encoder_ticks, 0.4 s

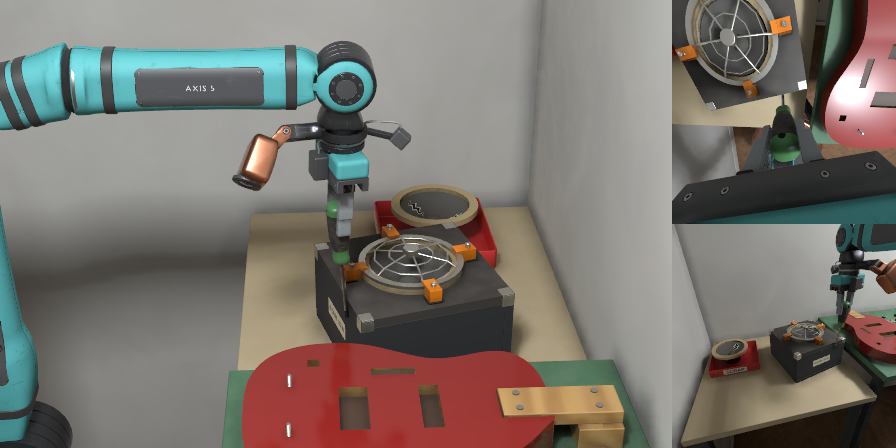R joints 33 -7 98 0 91 166, 496 -282 1042, -4 2 -100, -33 -95 -1, 32. Base. Camera -357 -1456 1814, 52 72 -47, 81 -59 -2
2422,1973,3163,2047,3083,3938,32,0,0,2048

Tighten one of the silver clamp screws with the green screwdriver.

2421,1976,3158,2053,3058,3939,22,0,0,2048
